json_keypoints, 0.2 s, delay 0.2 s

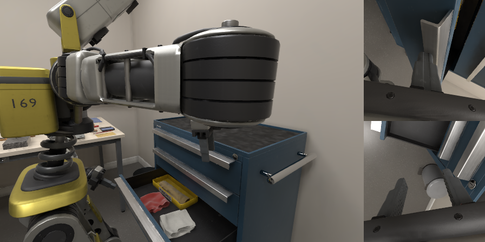R 348 -269 421, 18 1 -98, 83 54 15, 56. L 172 250 97, 73 -46 -50, 43 -26 87, 0. Base. Camera 8 -626 614, 55 81 -20, 83 -56 0
{"right": {"points": [326.8, -270.0, 538.8, 316.4, -289.3, 414.8, 379.5, -247.9, 426.6]}, "left": {"points": [84.2, 305.1, 157.2, 176.4, 247.1, 105.8, 167.9, 252.4, 88.5]}, "base": [0.0, 0.0, 0.000]}

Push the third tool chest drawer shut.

{"right": {"points": [327.3, -270.0, 538.6, 316.8, -289.3, 414.7, 379.9, -247.9, 426.4]}, "left": {"points": [138.8, 305.5, 156.9, 231.3, 247.7, 105.8, 222.8, 252.9, 88.4]}, "base": [-0.2, 0.0, 0.000]}
